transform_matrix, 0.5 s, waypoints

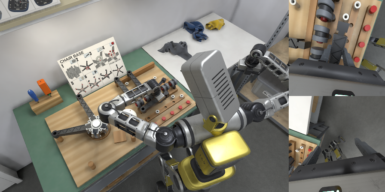R 300 -380 257, 0 0 -100, -57 -82 0, 110. L 405 102 116, 17 -28 -95, -94 -33 -7, 36. Base. Camera -231 401 1124, 55 -18 -81, -31 -95 -1
right matrix: 0.819 -0.574 -0.001 0.300 -0.574 -0.819 0.002 -0.380 -0.002 -0.001 -1.000 0.257; gripper: 0.110
left matrix: 0.290 -0.943 0.167 0.405 -0.904 -0.327 -0.277 0.102 0.316 -0.070 -0.946 0.116; gripper: 0.036
base: 0.000 0.000 0.000

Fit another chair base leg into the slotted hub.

right matrix: 0.822 -0.569 -0.001 0.300 -0.569 -0.822 -0.002 -0.380 0.000 0.002 -1.000 0.257
left matrix: 0.461 -0.873 0.158 0.393 -0.846 -0.486 -0.218 0.198 0.267 -0.033 -0.963 0.204; gripper: 0.000
